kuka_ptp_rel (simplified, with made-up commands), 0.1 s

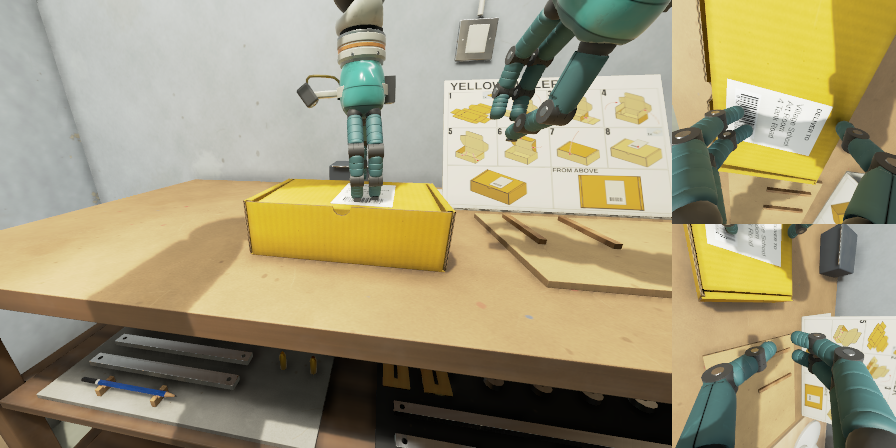R joints 96 68 -52 132 60 -87 80, 526 -125 172, 64 15 -76, 76 1 64, 16, tips 0 -17 146, 12 15 147, -12 16 146. L joints 131 43 -103 81 116 -70 -114, 561 41 88, 0 -5 -100, 99 13 -1, 96, tips 0 66 141, 12 -51 146, -12 -43 146. Torso joints 393. Base. Head 10 20. Camera 188 16 158, 93 16 -34, 17 -99 0

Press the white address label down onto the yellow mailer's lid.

R: GRIP(16.4)
L: PTP_REL {A1 0.02, A2 0.09, A3 -0.02, A4 0.37, A5 -0.09, A6 0.12, A7 0.26}
L: GRIP(80.9)
L: SET_index({index_x 0.0, index_y 1.4, index_z 0.3})
L: SET_middle({middle_x 0.0, middle_y -1.2, middle_z -0.7})
